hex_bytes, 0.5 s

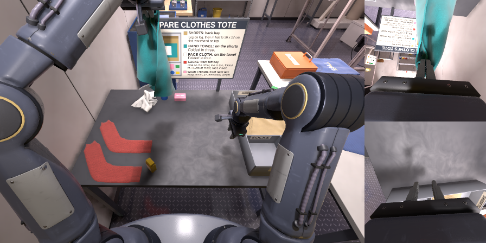R 234 615 465, 3 98 21, -9 -21 97, 33. L -100 151 573, 0 58 82, -100 0 0, 3. Base. Head 0 49. Camera 785, 0 75 66, 100 0 0

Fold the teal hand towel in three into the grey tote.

9A68586E755D6C94A3AB280F80488F8037D6805FDE800800800800800
